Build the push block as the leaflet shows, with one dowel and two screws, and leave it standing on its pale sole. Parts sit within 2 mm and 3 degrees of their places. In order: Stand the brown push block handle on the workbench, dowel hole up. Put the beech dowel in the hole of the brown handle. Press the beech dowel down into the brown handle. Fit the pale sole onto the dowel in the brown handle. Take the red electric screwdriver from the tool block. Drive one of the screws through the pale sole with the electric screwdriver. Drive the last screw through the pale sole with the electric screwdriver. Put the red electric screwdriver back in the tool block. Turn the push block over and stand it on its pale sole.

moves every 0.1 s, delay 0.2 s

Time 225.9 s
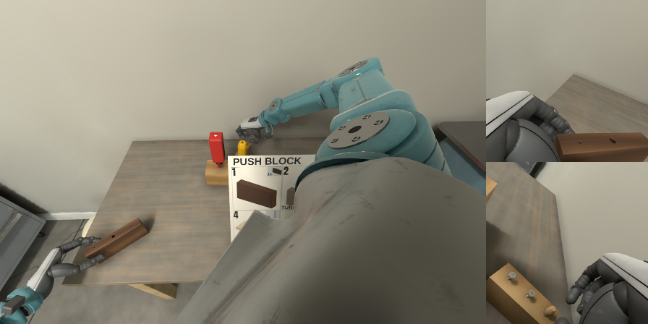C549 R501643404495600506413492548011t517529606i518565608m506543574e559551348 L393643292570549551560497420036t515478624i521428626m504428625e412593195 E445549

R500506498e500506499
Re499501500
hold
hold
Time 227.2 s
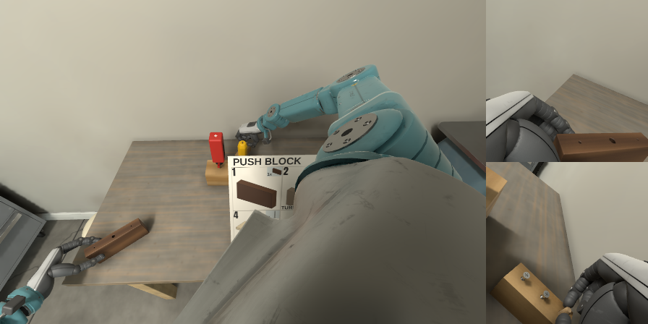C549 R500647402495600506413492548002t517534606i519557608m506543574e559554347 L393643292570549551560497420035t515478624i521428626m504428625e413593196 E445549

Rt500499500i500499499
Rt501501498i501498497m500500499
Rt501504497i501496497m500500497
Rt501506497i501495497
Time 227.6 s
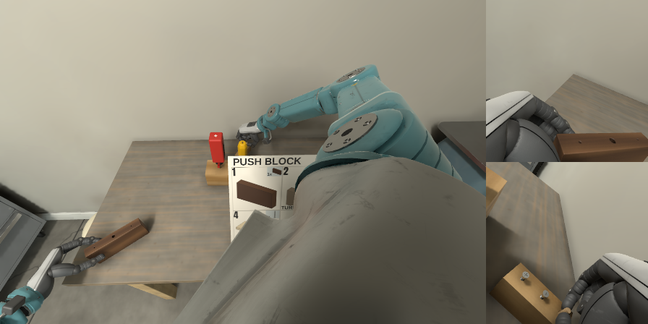C549 R500647402495600506413492548000t517534607i519554609m506543574e559554347 L393643292570549551560497420035t515478624i521428626m504428625e413593196 E445549

Ri501495498m500500497
Rm500500497
Rt500505498m500500497
Rt500506498i500494498m500500497
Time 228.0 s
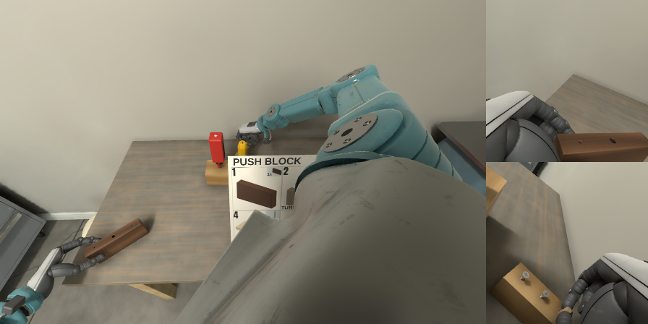C549 R500647402495600506413492548000t518535606i519553607m506543572e559554347 L393643292570549551560497420035t515478624i521428626m504428625e413593196 E445549

Rm500500497
R500498500
R500490500t501506497m500500497
R498481501
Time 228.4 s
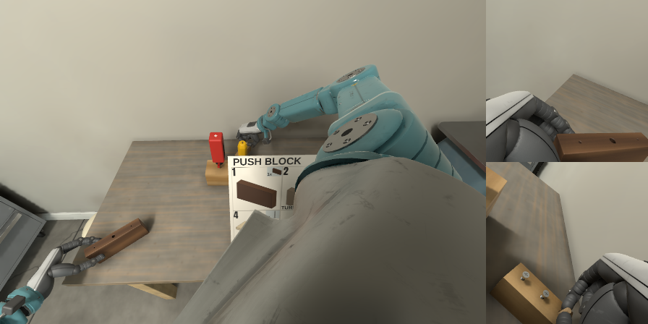C549 R500647402495600506413492548000t517535606i519553608m506544568e559554347 L393643292570549551560497420035t515478624i521428626m504428625e413593196 E445549

R492476501499499499500
R483474502497497498500i501495496m500501498
R469472504495495495500
R458471505493494493500
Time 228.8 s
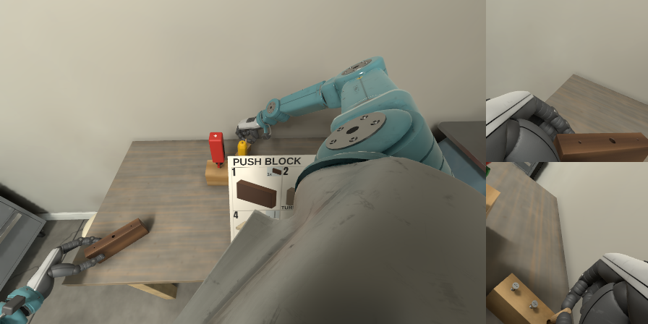C549 R499640402495600506412493548000t517535606i519553609m506544565e560550348 L393643292570549551560497420035t515478624i521428626m504428625e412593196 E445549

R452471506493493492500
R450472504493492493500
R449474498495492495500
R449478490497491497500e460497506
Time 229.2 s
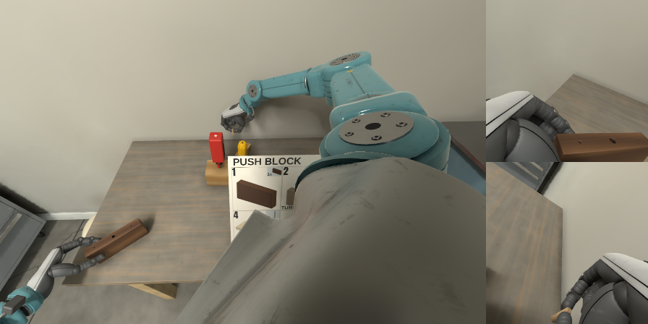C549 R483628404504600497409505540000t517535606i519553608m506545563e550549352 L393643292570549551560497420035t515478624i521428626m504428625e413593196 E445549

R450483482499491501500e469496504
R452488476501490504500
R455494469503490507500
R456497465505490509500
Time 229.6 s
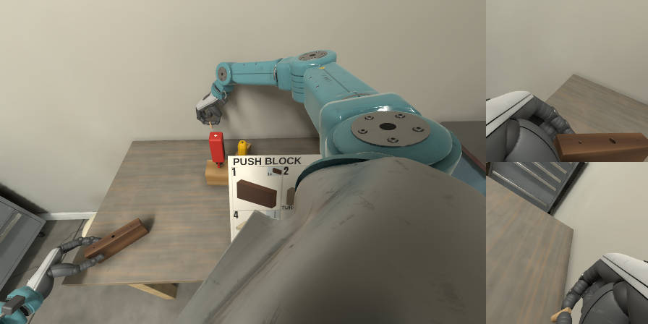C549 R465619401509599492405511530000t517535606i519553608m506545563e533548354 L393643292570549551560497420035t515478624i521428626m504428625e412593195 E445549

R458499463505491509500
R457498463505491508500e487501499
R456496464506492505500e480497499
R455492465507494501500
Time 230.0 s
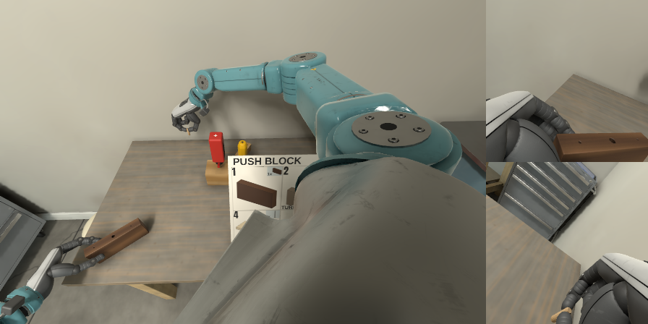C549 R443617387498600499401498514000t517535606i519553608m506545563e529550354 L393643292570549551560497420035t515478624i521428626m504428625e412593195 E445549

R455487466508498495500
R454482469510501489500
R455477474511504483500
R457475477512506480500
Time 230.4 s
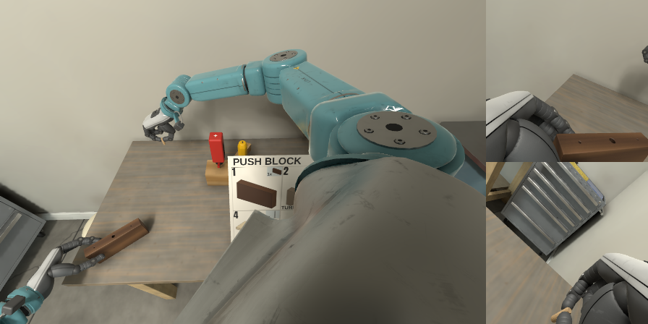C549 R424614372497600509400496506000t517535606i519553608m506545563e517548353 L393643292570549551560497420035t515478624i521428626m504428625e412593195 E445549

R460477473511508479500
R465483465509507481500e433484456
R474494455e455490466
R484506450500500499500
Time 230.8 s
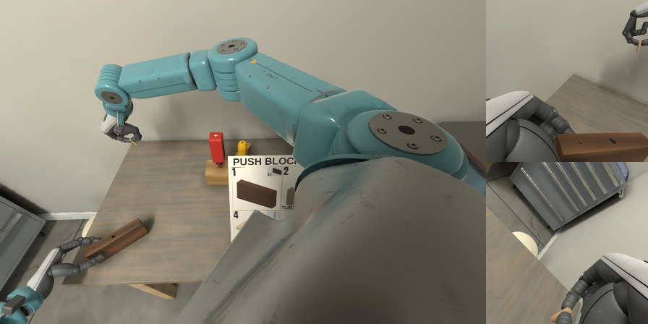C549 R407604362525594523403522515000t517535606i519553608m506545563e489540343 L393643292570549551560497420035t515478624i521428626m504428625e413593195 E445549

R496517450495498506500
R503523451492496511500
R506526451491495514500
R506527451490494515500
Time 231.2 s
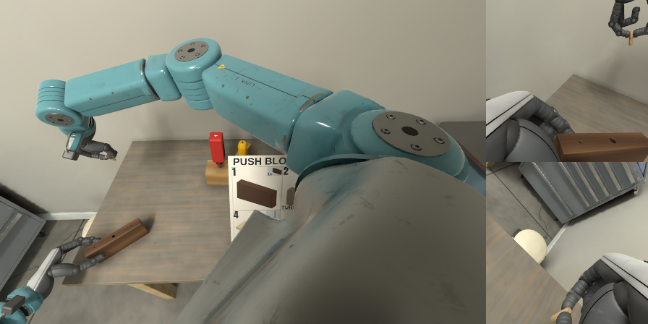C549 R400605342530592524405527517000t517535606i519553608m506545563e478539335 L393643292570549551560497420035t515478624i521428626m504428625e413593196 E445549

R507527452490494514500
R507527453490495514500
R506528454491495514500
R505529459492495512500e509529498
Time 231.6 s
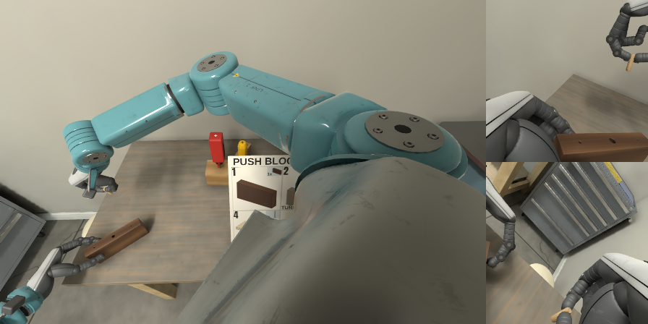C549 R401616321509599513401508507000t517535606i519553608m506545563e486547340 L393643292570549551560497420035t515478624i521428626m504428625e413593196 E445549

R504528473495497507500
R502524487
R500514496
hold
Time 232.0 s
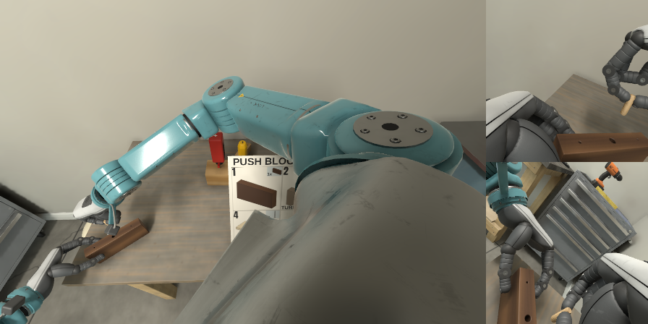C549 R402627305493600503400493500000t517535606i519553608m506545563e489558340 L393643292570549551560497420035t515478624i521428626m504428625e412593196 E445549

hold
hold
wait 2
R500500501
hold
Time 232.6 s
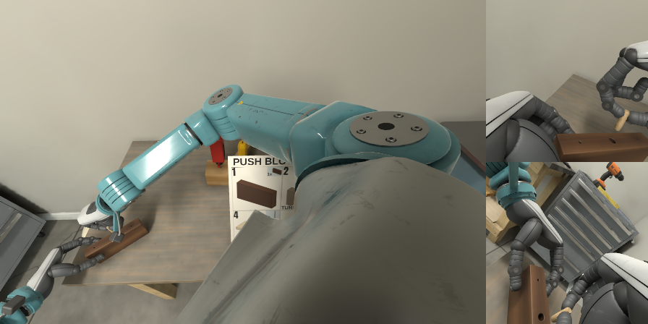C549 R403632303492600503400492500000t517535606i519553608m506545563e489561339 L393643292570549551560497420035t515478624i521428626m504428625e413593196 E445549

hold
R499501500
R500502496501500501500
R500504492502500501500
R500505492502500501500
R500505495
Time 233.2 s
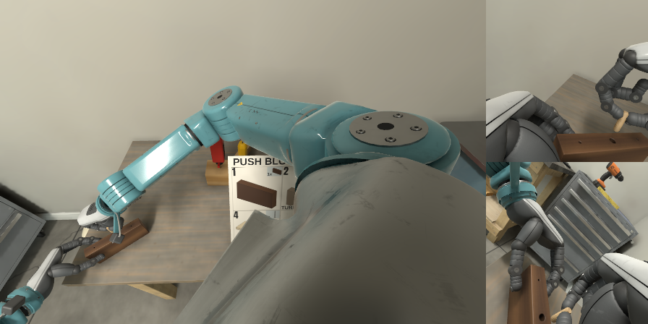C549 R402632303492600503400492500000t517535606i519553608m506545563e489561338 L393643292570549551560497420035t515478624i521428626m504428625e413593196 E445549

hold
R500501499
hold
hold
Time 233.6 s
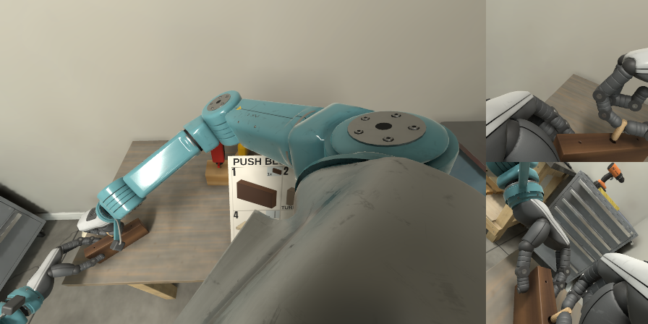C549 R402634301491599505400491500000t517535606i519553608m506545563e489563337 L393643292570549551560497420035t515478624i521428626m504428625e413593195 E445549

hold
R500501500
R500502500
R500503500
R500503500
R500503500
R500503500
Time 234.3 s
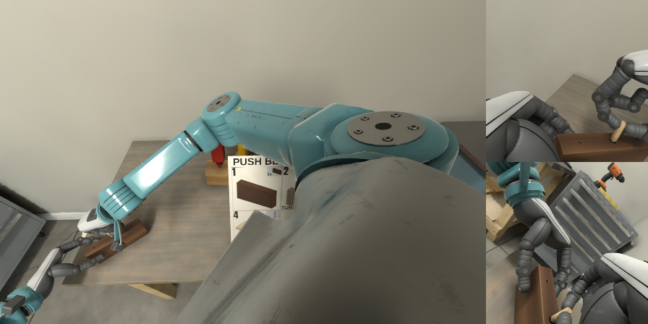C549 R402635301491599505400491500000t517535606i519553608m506545563e489564337 L393643292570549551560497420035t515478624i521428626m504428625e413593196 E445549

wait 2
Rt502504498i501496498
Rt500501499i500499499
Rt500499500i500501500
Rt500498500i500501500
Rt500497500i500502500
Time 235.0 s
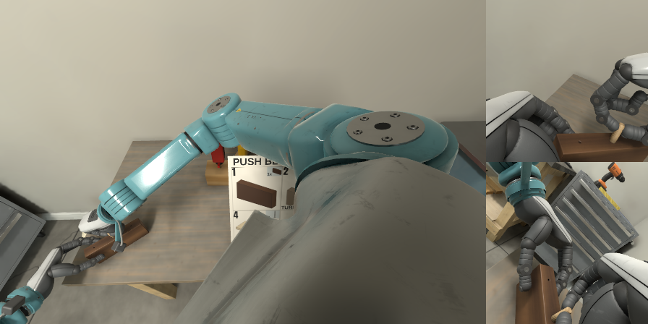C549 R402636301491599505400491500000t517535606i519554608m506545563e488564337 L393643292570549551560497420035t515478624i521428626m504428625e412593196 E445549

Rt500497500i500502500
Rt500494501i499508500m500500502
Rt500494501i499510500m500499506
Rt500497501m500498507
